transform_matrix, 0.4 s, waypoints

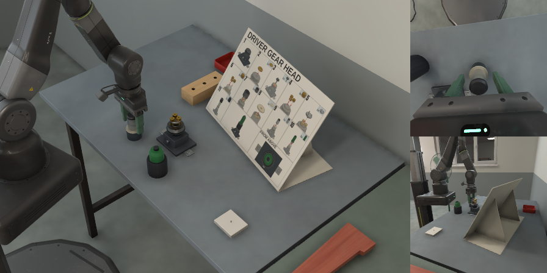R 395 -121 834, 0 0 -100, 29 96 0, 66. Base. Camera -607 -1080 2022, 61 42 -67, 57 -82 0
matrix: -0.956 0.295 0.001 0.395 0.295 0.956 -0.002 -0.121 -0.002 -0.002 -1.000 0.834; gripper: 0.066
base: 0.000 0.000 0.000

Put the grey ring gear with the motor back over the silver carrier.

matrix: -0.956 0.295 0.006 0.395 0.295 0.956 -0.003 -0.121 -0.007 -0.001 -1.000 0.800
